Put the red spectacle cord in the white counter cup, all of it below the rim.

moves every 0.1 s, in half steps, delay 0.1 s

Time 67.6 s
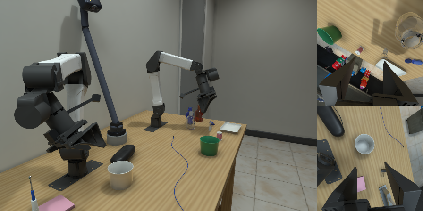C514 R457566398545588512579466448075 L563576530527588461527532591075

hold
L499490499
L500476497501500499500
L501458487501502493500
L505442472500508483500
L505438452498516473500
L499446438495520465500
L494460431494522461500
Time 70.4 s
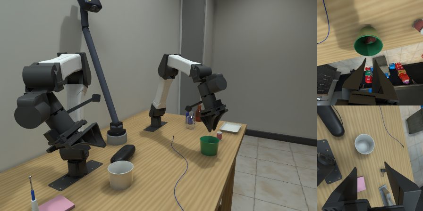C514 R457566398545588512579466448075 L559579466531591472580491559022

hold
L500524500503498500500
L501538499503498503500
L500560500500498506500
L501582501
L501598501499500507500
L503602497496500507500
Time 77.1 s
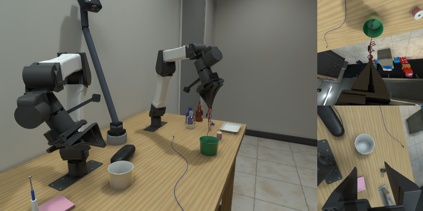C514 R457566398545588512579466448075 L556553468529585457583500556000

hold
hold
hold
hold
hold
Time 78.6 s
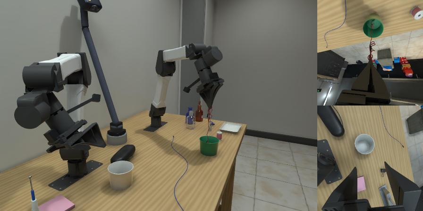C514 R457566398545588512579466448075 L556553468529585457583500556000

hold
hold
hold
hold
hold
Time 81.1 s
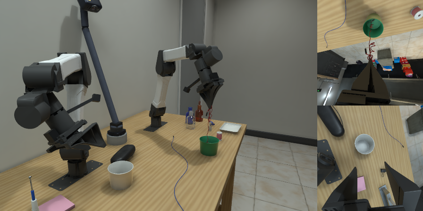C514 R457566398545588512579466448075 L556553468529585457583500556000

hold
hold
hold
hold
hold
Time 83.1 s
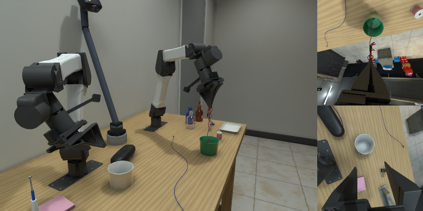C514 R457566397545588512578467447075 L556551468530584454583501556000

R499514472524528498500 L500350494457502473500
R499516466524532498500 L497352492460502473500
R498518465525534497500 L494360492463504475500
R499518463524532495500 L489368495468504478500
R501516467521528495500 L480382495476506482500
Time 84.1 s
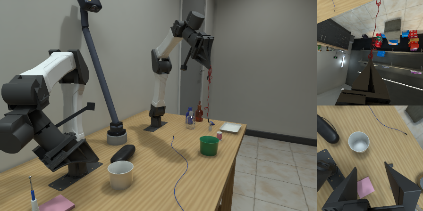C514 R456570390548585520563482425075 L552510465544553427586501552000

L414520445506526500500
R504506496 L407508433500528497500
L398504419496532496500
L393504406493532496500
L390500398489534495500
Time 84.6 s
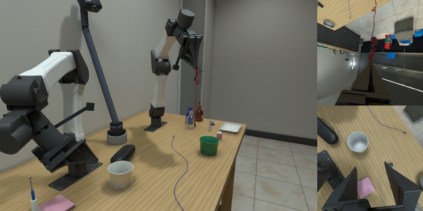C514 R456570389549585520562482424075 L536511456530555422593501537000

L383494396484534493500
L379492398481534493500
L373494398480534495500
L373498398480532495500
L373506398479530496500
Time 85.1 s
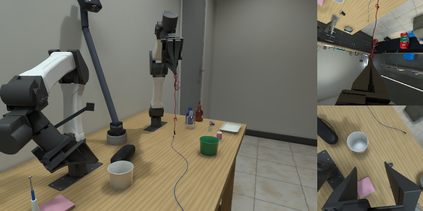C514 R456570389549585520562482424075 L514514440512552416599502515000

L373508398476528496500
L376504401472528498500
L381498402469524498500
L388494403467522499500
L396488406467520499500
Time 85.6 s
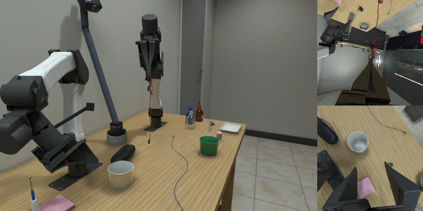C514 R456570389549585520562482424075 L491514426496543410600502497000

L405484414470518499500
L419482425472514501500
L429478435473512499500
L442482447477510500500
L455486457480508500500
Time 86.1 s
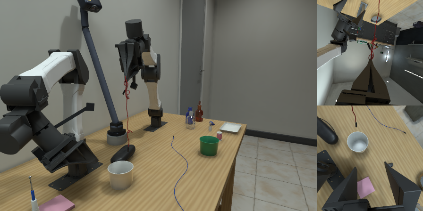C514 R456570389549585520562482424075 L475515413486531406599502486000

L470488468482506499500
L480490478483504500500
L486494483
L489500492
hold
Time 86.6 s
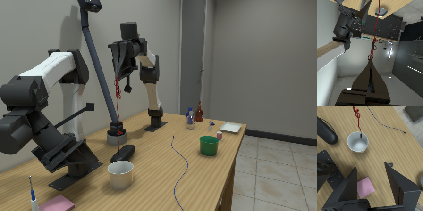C514 R456570389549585520562482424075 L470515408483524404599502483000

hold
hold
L493474504490502499500
hold
hold
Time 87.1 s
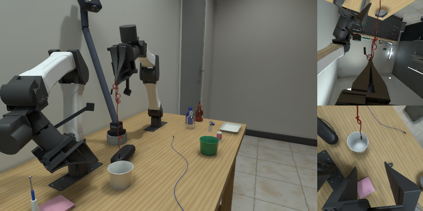C514 R456570389549585520562482424075 L470516407483524404599502483000

hold
hold
hold
hold
hold
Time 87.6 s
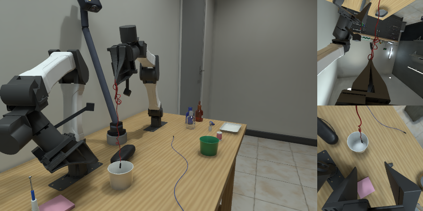C514 R456570389549585520562482423075 L470516407483523404599502483000

hold
hold
hold
hold
hold
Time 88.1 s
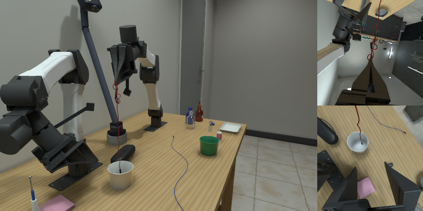C514 R456570389549585520562482423075 L470516407483523404599502483000

hold
hold
hold
hold
hold
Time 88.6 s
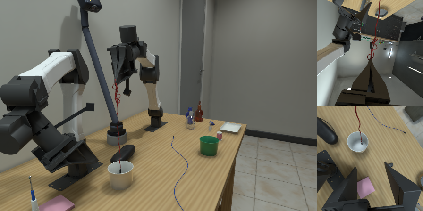C514 R456570389549585520562482423075 L470516407483523404599502483000

hold
hold
hold
hold
hold
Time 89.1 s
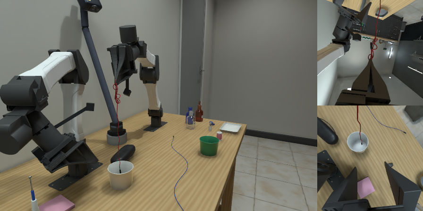C514 R456570389549585520562482423075 L470516407483523404599502483000

hold
hold
hold
hold
hold
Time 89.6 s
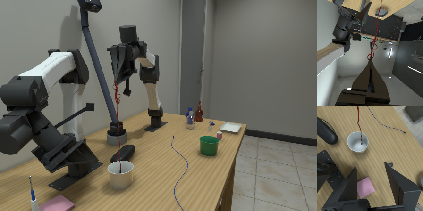C514 R456571389549585520562482423075 L470516407483523404599502483000

hold
hold
hold
hold
hold
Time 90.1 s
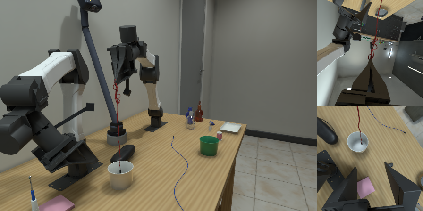C514 R456571389549585520562482423075 L470516407483523404599502483000

hold
hold
hold
hold
hold
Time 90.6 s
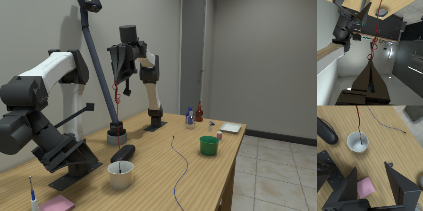C514 R456571389549585520562482423075 L470516407483523404599502483000

hold
hold
hold
hold
hold
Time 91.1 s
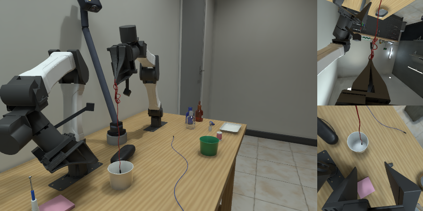C514 R456571389549585520562482423075 L470516407483523404599502483000

hold
hold
hold
hold
L496488510496502499500
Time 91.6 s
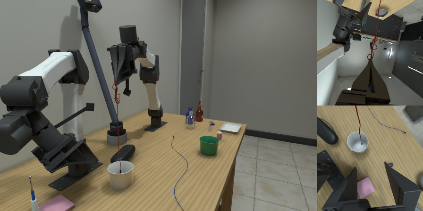C514 R456571389549585520562482423075 L470516407483523404599502483000

L496500513497502497500
L498516517499502499500
L499526518
L498532520496502499500
L498536517492502500500
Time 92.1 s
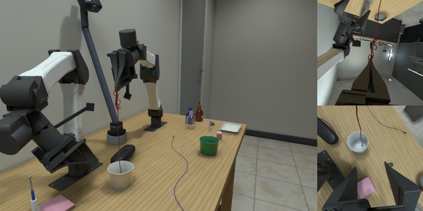C514 R456571389549585520562482423075 L470522408483528405599502483000

L496542513492502500500
L496552510496502499500
L496564507506502497500
L496574504517502494500
L496586501528502491500
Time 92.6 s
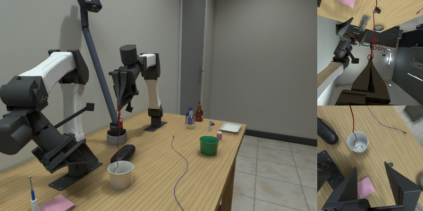C514 R456571389549585520562482423075 L470538410483534407599502483000

L496608499542502488500
L499642499556502485500
L500662503568502482500
L503670517570502482500
L506662525568502482500
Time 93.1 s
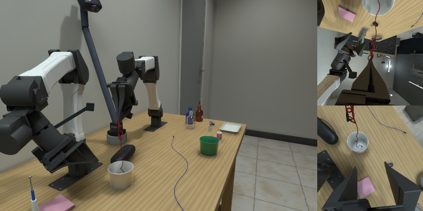C514 R456571389549585520562482423075 L469550408484548414598501482000

L508648530560502483500
L508632530552502486500
L506614525542502488500
L505596521534502491500
L503574517524502492500
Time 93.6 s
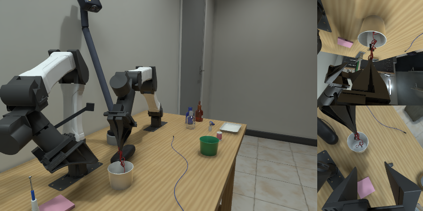C514 R456571389549585520562482423075 L469573409487572432598501482000

L503554511517502494500
hold
L503522503
hold
hold
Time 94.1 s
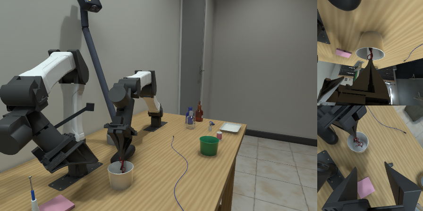C514 R456571389549585520562482423075 L469581411489579439598501482000

hold
hold
hold
hold
hold
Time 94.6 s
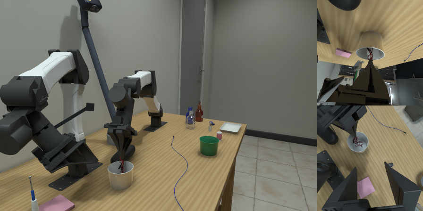C514 R456571389549585520562482423075 L469581411489579439598501482000

hold
hold
hold
L498520487501500501500
L495526476499500504500
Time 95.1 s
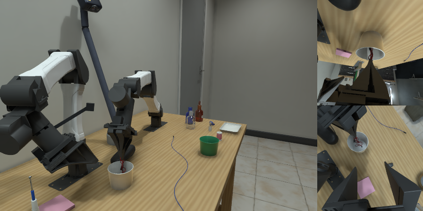C514 R456571389549585520562482423075 L469581411489579439598501482000

L494544469499500507500
L492564470500500508500
L494566472497500511500
L494558475493500513500
L498548482492498511500
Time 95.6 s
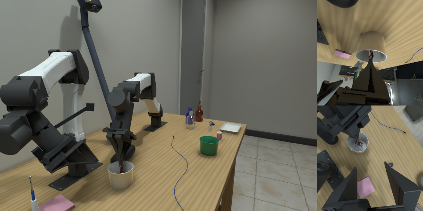C514 R456571389549585520562482423075 L468585408487578439598502482000

L501530487490498510500
L498496484486498509500
L495464479482500510520
hold
hold
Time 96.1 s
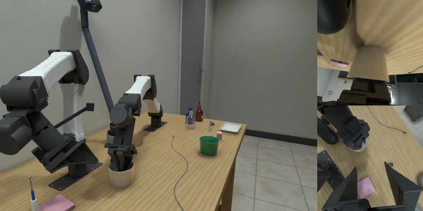C514 R456571389549585520562482423075 L469597408486579440598504482011

hold
L500458492489498506500
hold
hold
hold
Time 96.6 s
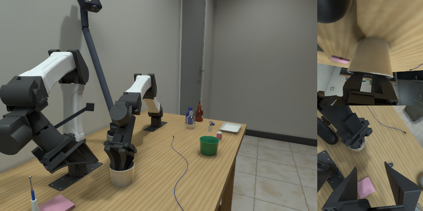C514 R456571389549585520562482423075 L468595406485576437598505481020

L501460493
hold
L501458493
L500448494
L500436497
L501414504493500502500
L500390514493502499500
L503366523487500499500
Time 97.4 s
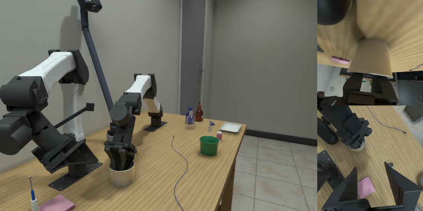C514 R456571389549585520562482423075 L468594407485577438598504481020

L506352531480500498500
L514348546472498498500
L518360562467498496540
L520380572467498496540
L517398572467500496540
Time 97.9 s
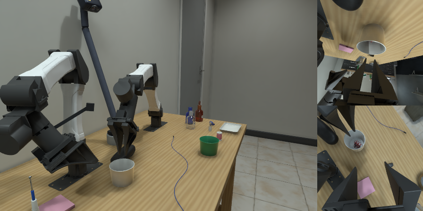C514 R456571389549585520562482423075 L470575415485572432598503482031

L516412568473500496532
L515424565476500496500
L512438551
L511452538
L506466520
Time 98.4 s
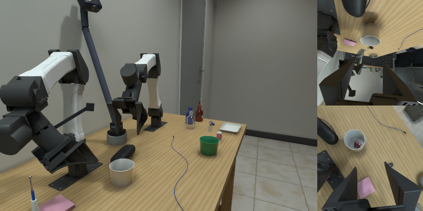C514 R456571389549585520562482423075 L473564428486565425598501482075

hold
L501486504
hold
hold
hold
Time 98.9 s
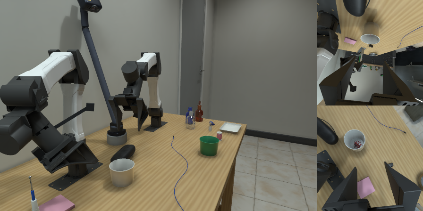C514 R456571389549585520562482423075 L473562430486564424598500483075

hold
hold
hold
hold
hold
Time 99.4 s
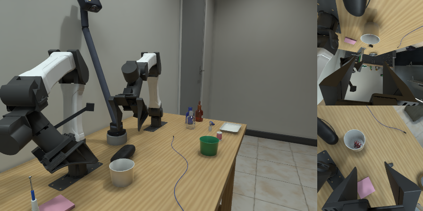C514 R456571389549585520562482423075 L473562430486564424598500483075

done
